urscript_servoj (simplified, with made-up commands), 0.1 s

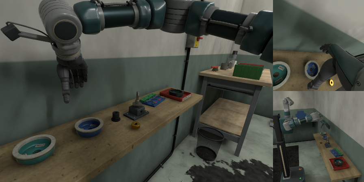R joints 107 4 -105 83 72 -92 110, 604 81 1011, 0 -2 -100, 85 -52 1, 96, tips 15 -20 119, 21 114 120, 4 115 120, -13 114 118, -28 111 98. Torso joints 674. Base. Camera 166 260 1165, 63 -71 -31, -74 -67 5
servoj([1.8625, 0.0774, -1.8331, 1.4566, 1.2582, -1.5994, 1.9136])
rq_move(0)
set_thumb([0.015, -0.020, 0.119])
set_index([0.021, 0.114, 0.120])
set_middle([0.004, 0.115, 0.120])
set_ring([-0.013, 0.114, 0.118])
set_little([-0.028, 0.111, 0.098])
set_torso([0.674])
set_base([0.000, 0.000, 0.0000])

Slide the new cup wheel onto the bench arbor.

servoj([1.8083, -0.0703, -1.7699, 1.2863, 1.2237, -1.6465, 1.8825])
set_thumb([0.015, -0.021, 0.118])
set_torso([0.672])
set_base([0.000, 0.000, 0.0001])
